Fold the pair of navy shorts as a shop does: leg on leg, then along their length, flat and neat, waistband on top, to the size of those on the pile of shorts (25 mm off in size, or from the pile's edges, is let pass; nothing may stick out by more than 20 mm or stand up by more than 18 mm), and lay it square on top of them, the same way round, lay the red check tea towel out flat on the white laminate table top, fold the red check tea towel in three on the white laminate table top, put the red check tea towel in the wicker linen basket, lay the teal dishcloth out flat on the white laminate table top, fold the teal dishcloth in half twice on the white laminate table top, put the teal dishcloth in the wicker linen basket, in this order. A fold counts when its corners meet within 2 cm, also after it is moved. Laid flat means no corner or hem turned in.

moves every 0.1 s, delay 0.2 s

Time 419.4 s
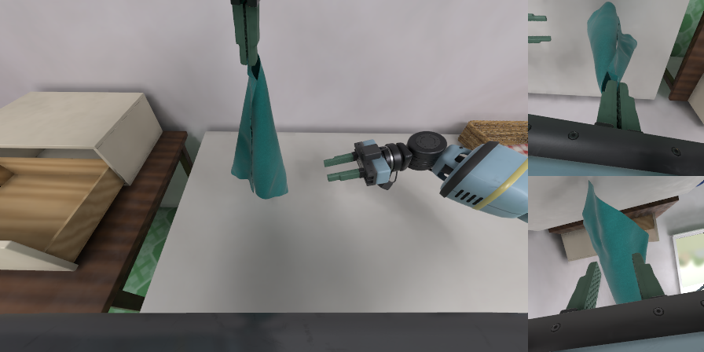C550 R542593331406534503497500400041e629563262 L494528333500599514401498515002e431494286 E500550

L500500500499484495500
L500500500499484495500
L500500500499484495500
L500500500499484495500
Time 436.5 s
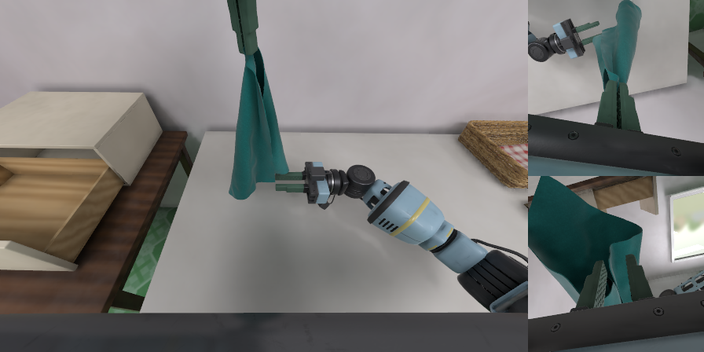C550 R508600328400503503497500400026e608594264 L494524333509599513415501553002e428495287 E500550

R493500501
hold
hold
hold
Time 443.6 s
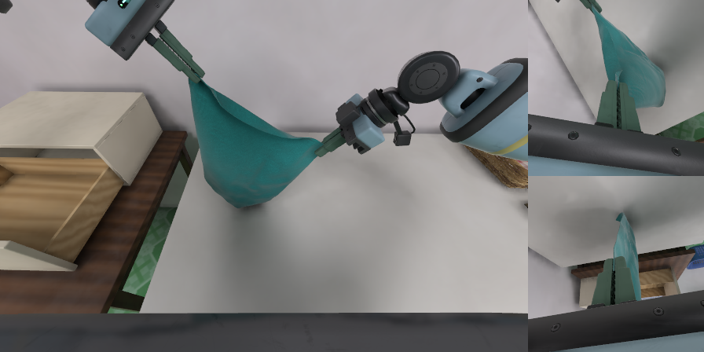C550 R533575331445583510492507401002e621544277 L472535333559580508435554446002e387513278 E500550

R509480501501500487500 L494511501488490491500
R508479501501501487500 L495510500489490491500
R509479500501501487500 L496510500489490491500
R508478500501500487500 L496511500488490490500
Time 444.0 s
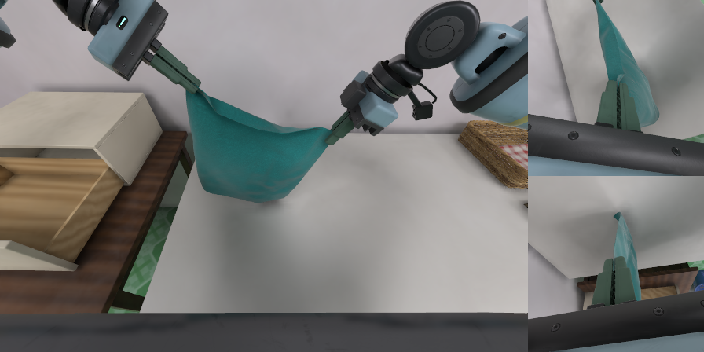C550 R537568331460591512493510401002e617534280 L470539334568573506451551430002e382518276 E500550

R508478501501500487500 L496511501488491490500
R508479501501501488500 L496510501489491491500
R506482501501501490500 L497508501491492493500
R505487500501500492500 L498506501494494495500
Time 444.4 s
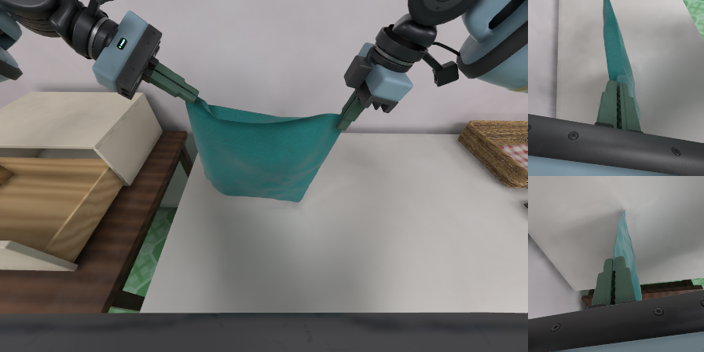C550 R540558331478597513495512401002e612526283 L468543334577564504469543415002e377524274 E500550

R503494500 L499503500497497497500
hold
L500500500
R500500500
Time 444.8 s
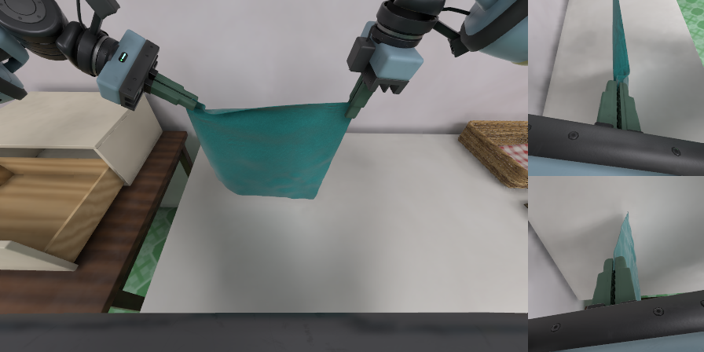C550 R543551332492599514496514401002e608521284 L467546334582556506482535408002e375527272 E500550

hold
hold
hold
hold
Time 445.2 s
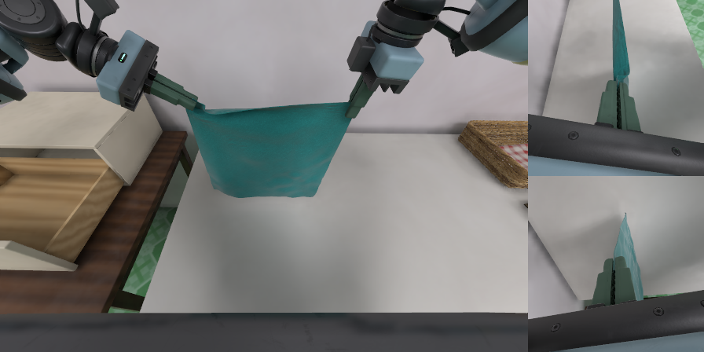C550 R543551332492599514496514401002e608521284 L467546334582556506482535408002e375527272 E500550

hold
hold
hold
hold
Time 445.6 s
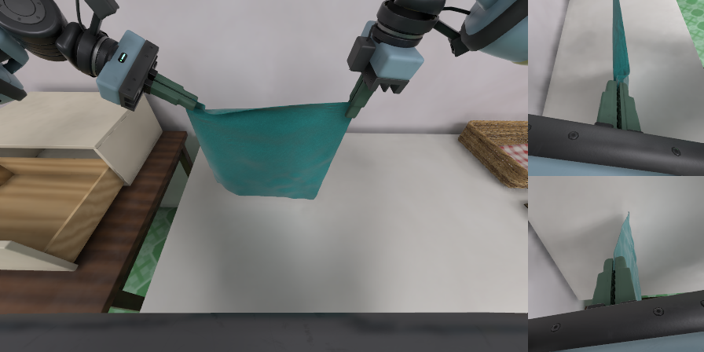C550 R543551332492599514496514401002e608521284 L467546334582556506482535408002e375527272 E500550

hold
hold
hold
hold
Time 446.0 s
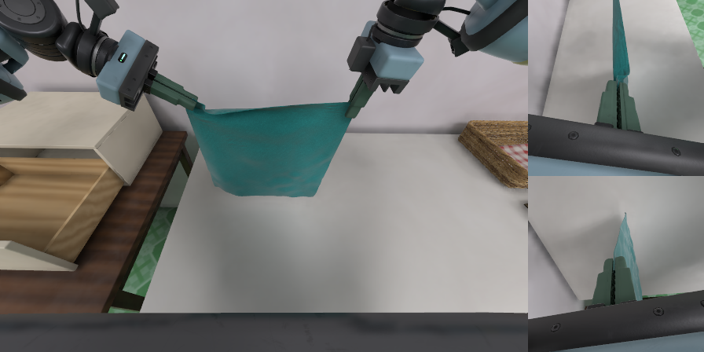C550 R543551332492599514496514401002e608521284 L467546334582556506482535408002e375527272 E500550

hold
hold
hold
hold
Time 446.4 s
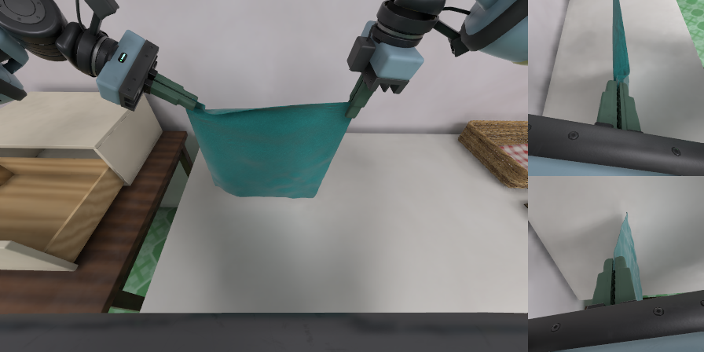C550 R543551332492599514496514401002e608521284 L467546334582556506482535408002e375527272 E500550

hold
hold
B499498500
B496493500
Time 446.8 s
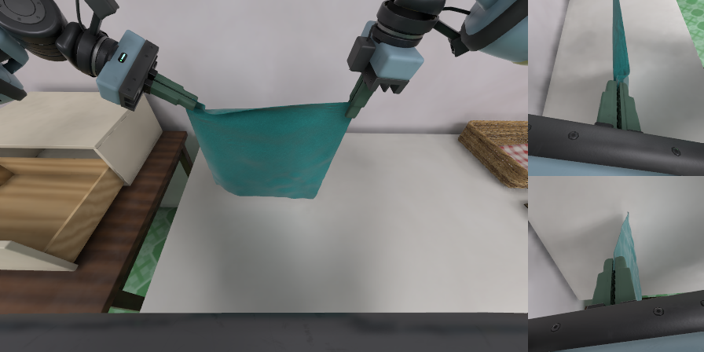C550 R543551332492599514496514401002e608521284 L467546334582556506482535408002e375527272 E500550

B493488499
B491484499
L502499499500500501500 B489480499
B487476499
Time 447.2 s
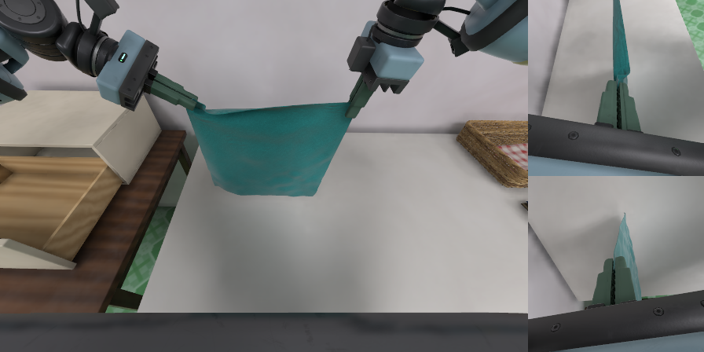C550 R543551332492599514496514401002e609521283 L467547334583556505482535408002e375527272 E500550

B484473498
B482470498
B481467498
B481465498
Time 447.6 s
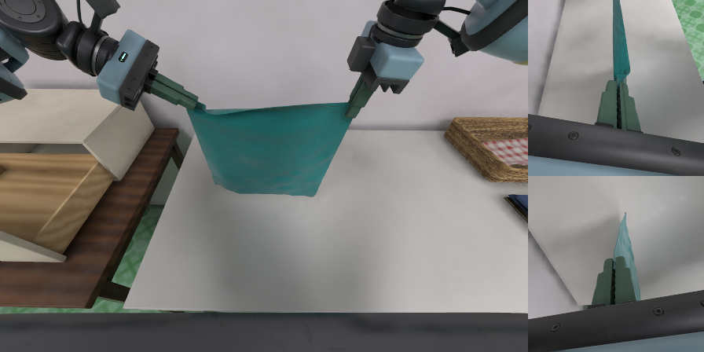C550 R543551332492599514496514401002e608521283 L467547334582557505482535408002e375527272 E500550

B480464498
B479463498
B478462498
B478462498
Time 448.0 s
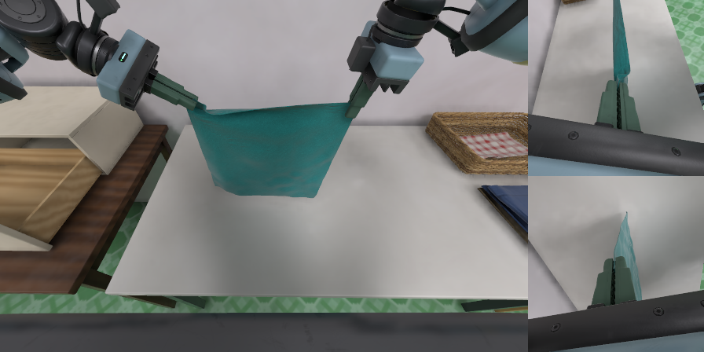C550 R543551332492599514496514401002e608521283 L467546334582557505482535408002e375527272 E500550

B479464498
B480465498
B482467498
B483469499
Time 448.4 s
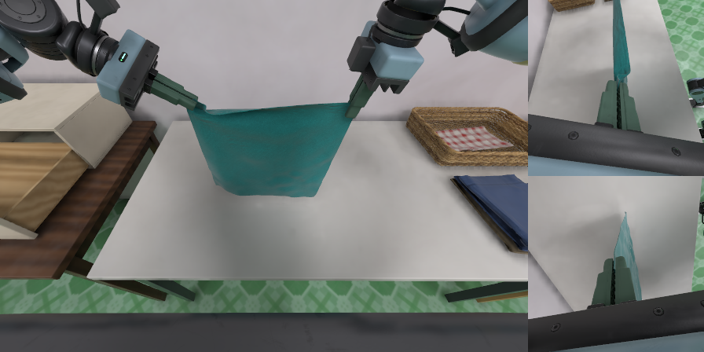C550 R543551332492599514496514401002e608521284 L467546334582557505482535408002e374527272 E500550

B484472499
B486475499
B488479498
B491484499
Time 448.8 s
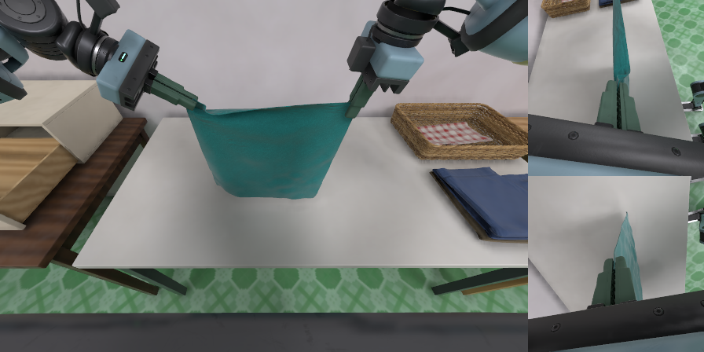C550 R543551332492599514496514401002e608521284 L467546334582557505482535408002e374527272 E500550

B493488499
B496493500
hold
hold
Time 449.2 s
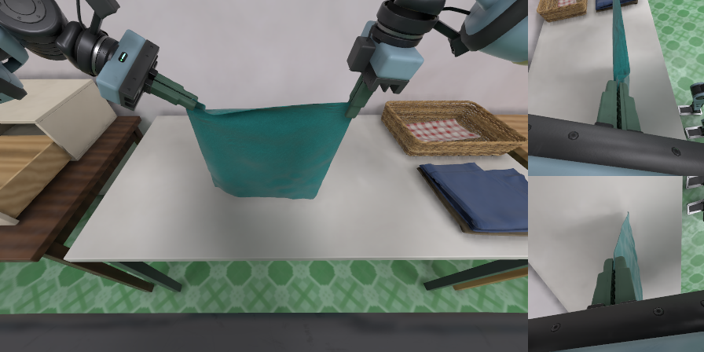C550 R543551332492599514496514401002e608521283 L467546334582557505482535408002e375527272 E500550

hold
hold
hold
hold
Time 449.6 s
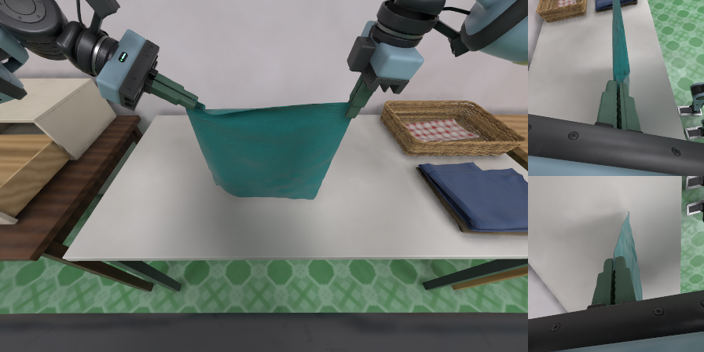C550 R543551332492599514496514401002e608521283 L467547334582557505482535408002e375527272 E500550

R499500506501500500500 L499500506501500500500
R497499513502500500500 L497499512502500500500
R496499522504500500500 L496499519504499500500
R496498527505500500500 L496498524505499500500
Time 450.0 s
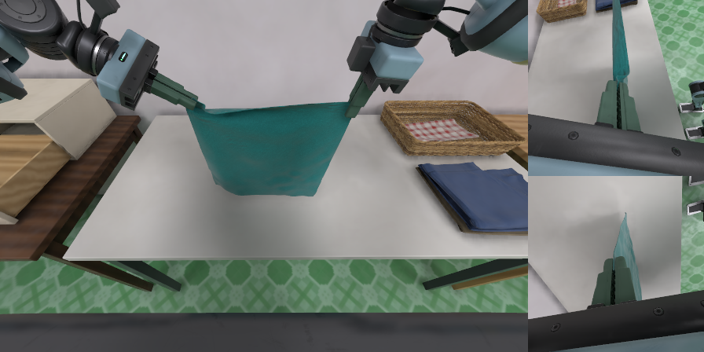C550 R543551333492599515496515401002e608521284 L467546335582557506482535408002e375527273 E500550

R495498529506500500500 L495498527505499500500
R495498530506500500500 L495498527505499500500
R495498529506500500500 L495498526505499500500
R495498529506500500500 L495498527505499500500e511499510
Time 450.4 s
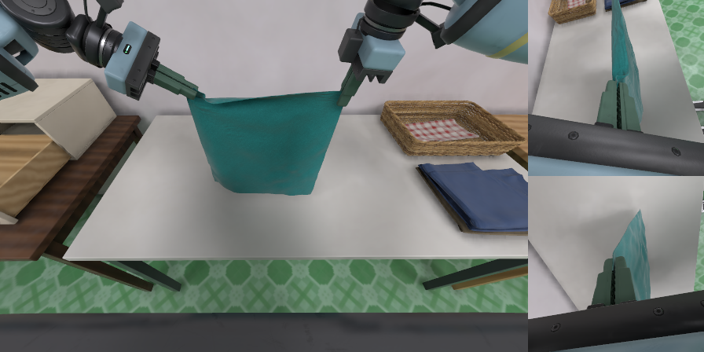C550 R541551342492598520496519402002e603521287 L465546343582556509483540410002e378528276 E500550

R495498529506500500500 L495498527506499500500e512497511
R495498529506500499500 L496498527506499500500
R496498530506500499500e484498506 L496499527506499500500
R497499530507500500500e486496505 L496499528506499500500
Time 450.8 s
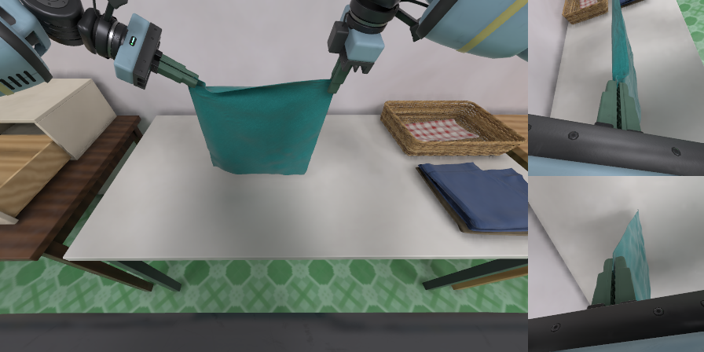C550 R539550356492595529496529404002e597521290 L463545356582555515484548414002e384528281 E500550

R498500530507500501500 L498500528507499500500
R499501530507500500500 L500502528507500500500
R500500530508501500500 L500501529508500500500
R500502530509501500500 L500502529508500500500
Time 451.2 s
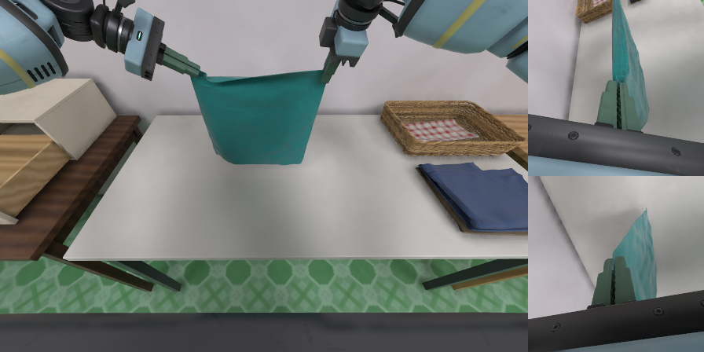C550 R538550369492592537496537407002e590520293 L462545368582554521484555418002e390529286 E500550

R500502530509501500500 L500502529508499499500
R500502530508501500500 L500502529508499500500
R500504529508501500500 L500505527509500500500
R500508524508501500500 L501509523508500500500
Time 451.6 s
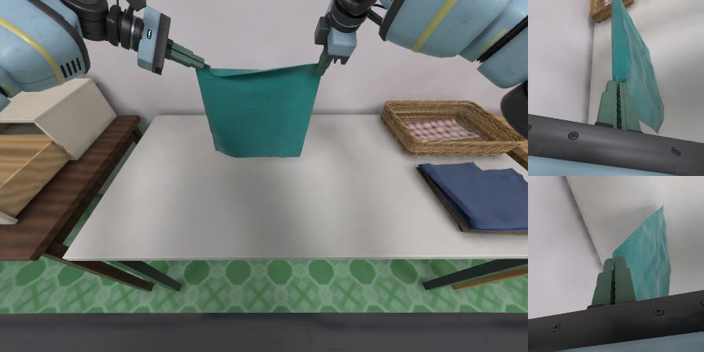C550 R538550381493588547496546411002e584522295 L462545379582551526484563424002e401531292 E500550

R500515507504500500500 L500516507504500501500
R500520490499500500500 L500520491500500502500e479507492
R500522481496500500500 L498521482497499502500
R499521479496499500500e518506496 L499521479497500502500
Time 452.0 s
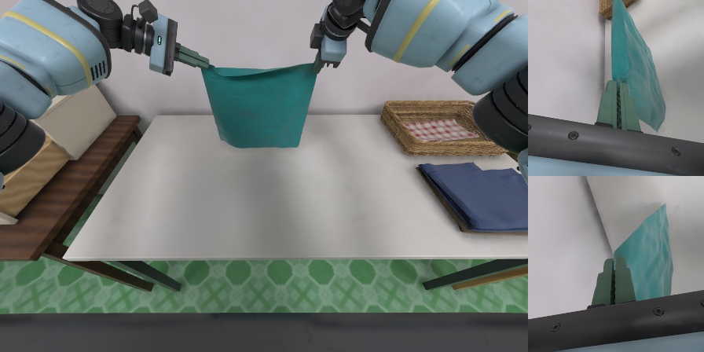C550 R538554391493583556495555417002e581525296 L462550389582548531484571432002e409534296 E500550

R500522479496499500500e517504496 L500522480497500501500
R501521480496500500500e515505496 L500521480497500501500
R501521480495500500500e513509497 L500520480497501501500
R500522479495499500500e513511497 L500522479496501502500
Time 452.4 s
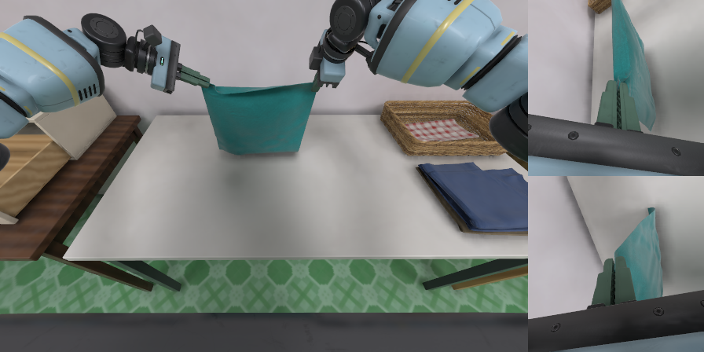C550 R538562384493585552495552414002e589529295 L462558382580551530483569430002e397537291 E500550

R500522479496499500500e514510496 L500521480497500502500
R500519480496500500500e511505496 L499518480498500502500
R500522479496500500500 L499522480497500501500
R500520480496500500500 L499521481497500501500
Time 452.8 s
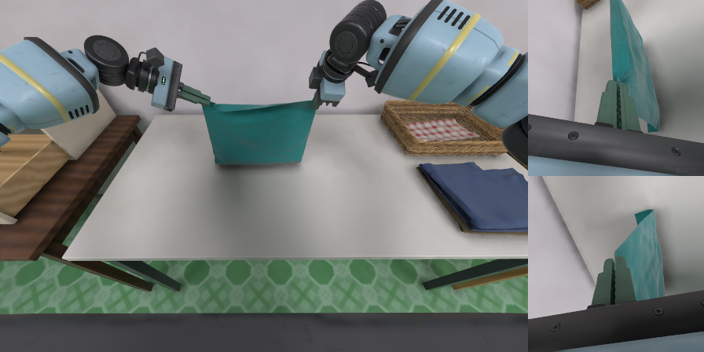C550 R538572373492589546496546411002e595532293 L462567372579555527481565426002e389540286 E500550

R500522480495499500500 L500523480496501502500
R501521480496499500500 L500520480497501502500
R501521479496500500500 L500520480497500502500
R500521479496500500500 L500521480497500502500e490501491
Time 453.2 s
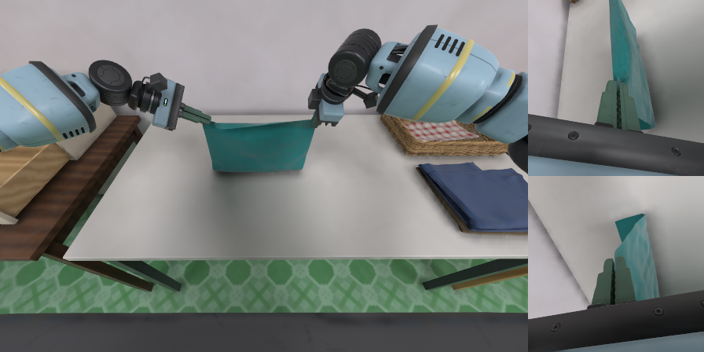C550 R537582365492591540496540408002e599536292 L461577364578558524479561423002e383543282 E500550

R499521480496500500500 L500521480e491501492
R500521480497500500500 L499521480499501502500
R500520480498499500500 L499521480
R500520480 L499521480500501502500
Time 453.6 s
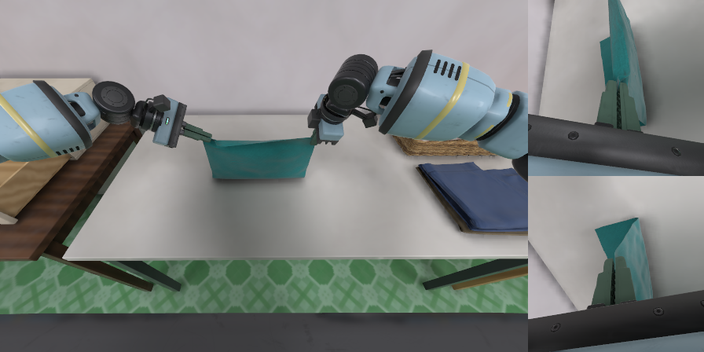C550 R537591356492593535496535406002e603540290 L461586355577560522478557421002e379543278 E500550

R501520480498500500500 L500521480500501502500
R501520480e506505496 L500521480500501502500
R500521480498500500500 L500521480500501503500
R500520480 L499521480500501503500
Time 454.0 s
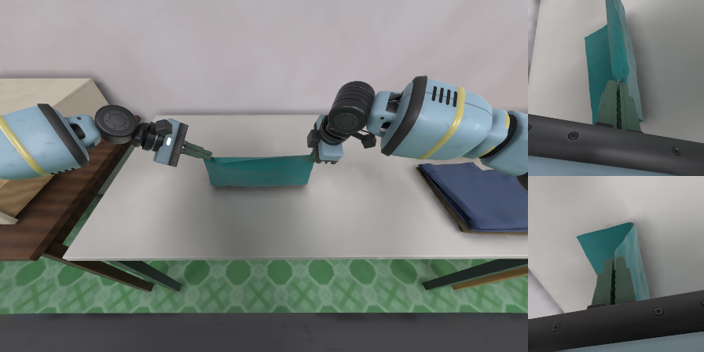C550 R537599347492594533497533406002e607544288 L461595346575562521475557421002e375546274 E500550

R500520480498500500500 L500521480500501502500
R500520479 L500521480500502502500
R501520480498500500500 L499521480500502502500
R501520480 L499521480500501502500e496501495
